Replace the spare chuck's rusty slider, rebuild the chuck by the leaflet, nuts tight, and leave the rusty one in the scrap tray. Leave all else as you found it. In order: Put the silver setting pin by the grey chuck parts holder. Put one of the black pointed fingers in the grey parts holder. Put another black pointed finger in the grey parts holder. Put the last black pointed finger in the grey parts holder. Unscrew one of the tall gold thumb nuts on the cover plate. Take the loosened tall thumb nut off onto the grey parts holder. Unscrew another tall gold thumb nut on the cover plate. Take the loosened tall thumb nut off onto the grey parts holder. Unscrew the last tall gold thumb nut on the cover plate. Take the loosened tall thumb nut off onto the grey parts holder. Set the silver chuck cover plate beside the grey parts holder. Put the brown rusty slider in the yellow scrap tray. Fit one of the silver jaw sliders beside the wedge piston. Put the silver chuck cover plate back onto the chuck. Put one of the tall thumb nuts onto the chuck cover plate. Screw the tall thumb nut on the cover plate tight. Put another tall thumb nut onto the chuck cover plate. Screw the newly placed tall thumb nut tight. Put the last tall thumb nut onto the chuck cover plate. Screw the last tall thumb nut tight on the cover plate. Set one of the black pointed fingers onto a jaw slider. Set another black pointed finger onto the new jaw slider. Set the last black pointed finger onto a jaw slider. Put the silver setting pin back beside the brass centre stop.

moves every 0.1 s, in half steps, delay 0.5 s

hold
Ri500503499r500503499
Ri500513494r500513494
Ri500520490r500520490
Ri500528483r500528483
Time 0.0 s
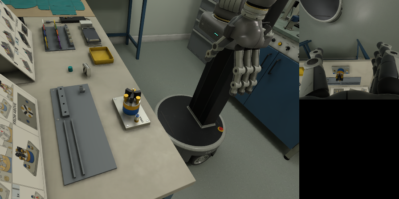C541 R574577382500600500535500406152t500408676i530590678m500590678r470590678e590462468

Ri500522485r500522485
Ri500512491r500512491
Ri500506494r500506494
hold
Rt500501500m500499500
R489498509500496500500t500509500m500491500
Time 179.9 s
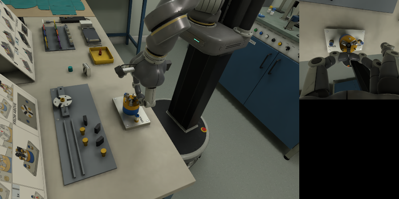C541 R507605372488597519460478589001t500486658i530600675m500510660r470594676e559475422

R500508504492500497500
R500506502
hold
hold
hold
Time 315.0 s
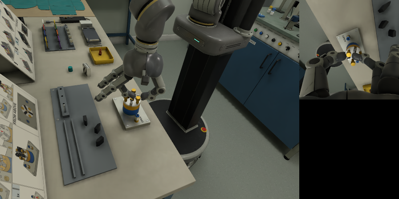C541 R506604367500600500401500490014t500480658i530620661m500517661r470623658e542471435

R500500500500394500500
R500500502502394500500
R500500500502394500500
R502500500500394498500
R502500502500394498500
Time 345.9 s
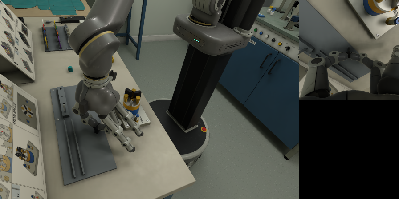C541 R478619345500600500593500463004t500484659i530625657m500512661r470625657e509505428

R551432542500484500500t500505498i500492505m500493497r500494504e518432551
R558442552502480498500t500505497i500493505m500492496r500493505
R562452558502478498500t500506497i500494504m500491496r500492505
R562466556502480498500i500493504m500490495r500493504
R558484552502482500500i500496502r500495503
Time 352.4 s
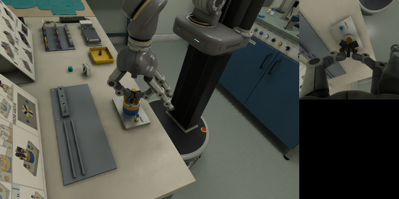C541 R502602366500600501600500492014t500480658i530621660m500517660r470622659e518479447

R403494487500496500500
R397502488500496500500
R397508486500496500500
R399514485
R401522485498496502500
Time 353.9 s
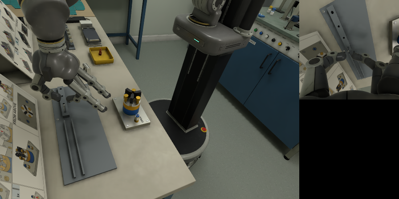C541 R450608359501600500600499499014t500480658i530625657m500517660r470623658e500507438

hold
R500514500500498500500
R500528500
R500530500
R500522500
R500512500
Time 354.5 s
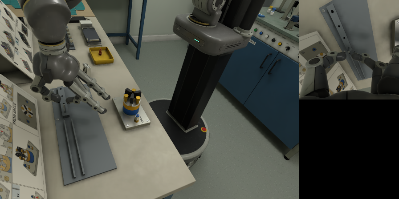C541 R450609359500600500600500499014t500480658i530625657m500517660r470623658e500507438

hold
R500500500
hold
hold
Rt500504500m500496500
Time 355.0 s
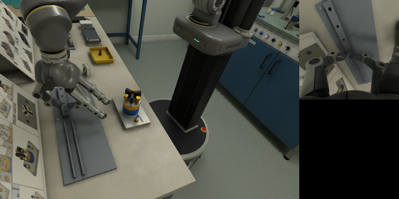C541 R450615359500600500600500500014t500480658i530625657m500517660r470623658e499510437

Rt500505500m500495500
Rm500495500
Rt500504500m500495500
Rt500504500m500495500
Rt500499500m500499499
Rt500500499i500498502m500497498r500500499
Rt500502498i500493506m500494496r500497503
R500498500t500504497i500493506m500493495r500493506
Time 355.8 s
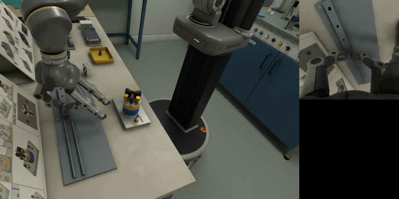C541 R450615359500600500600500500006t500484658i530625657m500513660r470623658e499510437

R500482500i500492506m500494496r500492506
R502462502t500504498i500492506m500493497r500491507
R512444503i500492506r500493505e509468513
R525434506i500492505r500493504e513456519
R549434512i500492505r500496502e524438526
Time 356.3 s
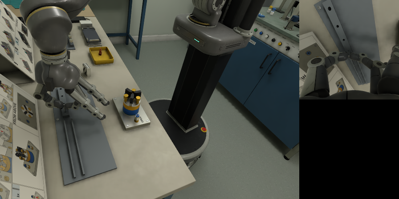C541 R450615359500600500600500500002t500485657i530621660m500511660r470620661e499510437

R573440517i500492505r500495503e532428530
R590452520502500500500i500492505r500493504e536428531
R594464521i500492505r500493504
R596474521
R598480523i500496502r500497502
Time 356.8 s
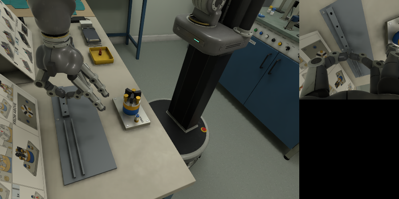C541 R454602360500600500600500500001t500485657i530609669m500510660r470608670e501503440

R600486523
R598492521
R584498518i500499500r500500499
R563504515
R537510509i500498500r500500499
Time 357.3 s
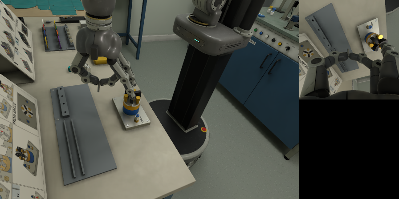C541 R479591366499600500600501500001t500485657i530599675m500510660r470600674e511484449

R514512503r500496501
hold
R500502500
hold
hold
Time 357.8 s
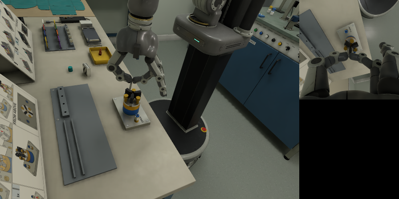C541 R502591371499600500600501500001t500485657i530596676m500510660r470599674e522473453

hold
R500502500500500496500
R502502500500500494500
R502502500500500494500
R502502500500500496500
R500506500
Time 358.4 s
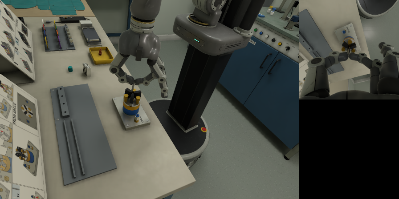C541 R502592371500600501600500500001t500485657i530595676m500510660r470595676e522473453

R498508500
R500508500
R500506500
R500504500
hold
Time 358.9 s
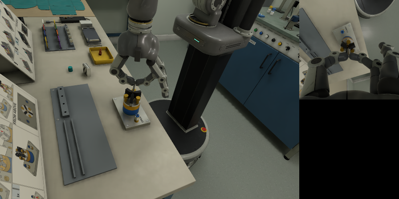C541 R503593371504600500600496500001t500485657i530595676m500510660r470595676e520474453

hold
hold
hold
R500512502
R500524502500500502500
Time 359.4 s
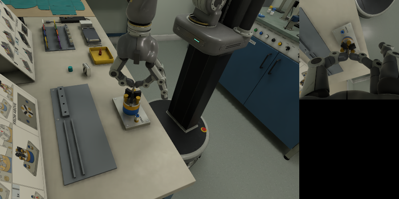C541 R503595370504600500600496500001t500485657i530595676m500510660r470595676e519475453

R500524500
R500518500
R500514500
R500510500
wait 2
R500500502
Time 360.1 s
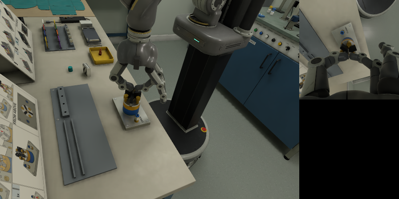C541 R503599371503600501600497500001t500485657i530595676m500510660r470595676e518476452

hold
R500500500
hold
hold
Rt500502499m500497498
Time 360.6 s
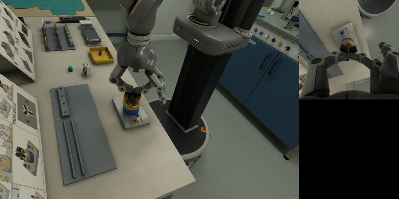C541 R503601371503600500600497500001t500485657i530595676m500510660r470595676e518477451

Rt500500501m500499500
Rt500498500m500501500
Rt500497500m500503500
Rt500496499m500504499
Rt500491501i500509496m500510500r500508496
Rt500493500i500516492m500510500r500515492
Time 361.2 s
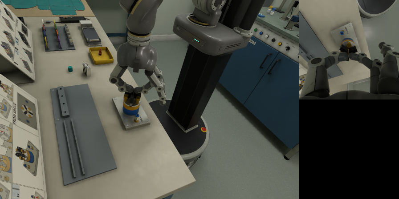C541 R503601371503600500600497500001t500485657i530595676m500510660r470595676e518477451

Ri500517491r500522487
Ri500516489
Rt500499500i500515489m500501500r500512492
Ri500511491r500509494
Rt500499501i500507494r500507495
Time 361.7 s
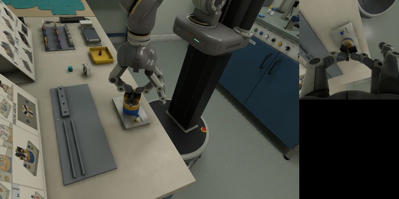C541 R503601371503600500600497500011t500481657i530596675m500515660r470596675e518477451

Ri500503497
hold
R500492500r500501499
R500476500
R500466502
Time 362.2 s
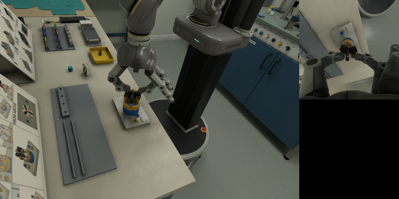C541 R503601371503600500600497500023t500476657i530621660m500522660r470621660e518477451

R502462504
R507454508
R509440513
R509442515
R507460510
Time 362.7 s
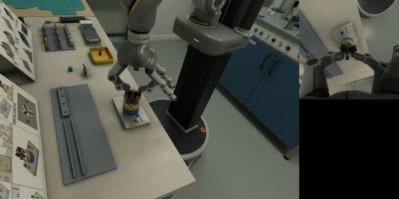C541 R503598371503600500600497500024t500475658i530624657m500522660r470624657e519476452

R502480502
R500494500
hold
hold
hold
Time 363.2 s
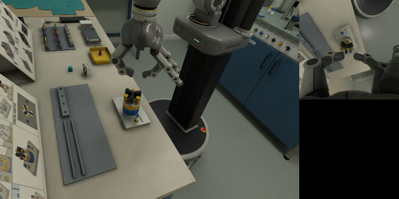C541 R505584373503600500600497500024t500475658i530624657m500522660r470625657e525469457

hold
hold
hold
hold
hold
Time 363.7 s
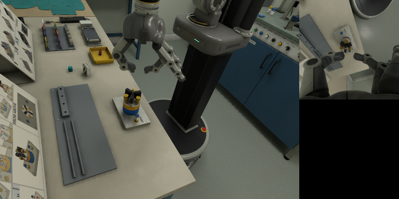C541 R505582374503600500600497500024t500475658i530624657m500522660r470625657e526468458

hold
hold
hold
hold
hold
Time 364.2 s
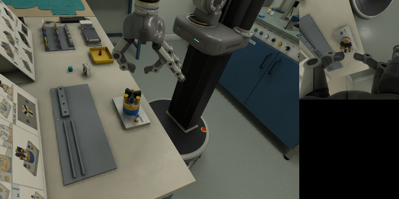C541 R505582374503600500600497500024t500475658i530624657m500522660r470625657e526468458

done
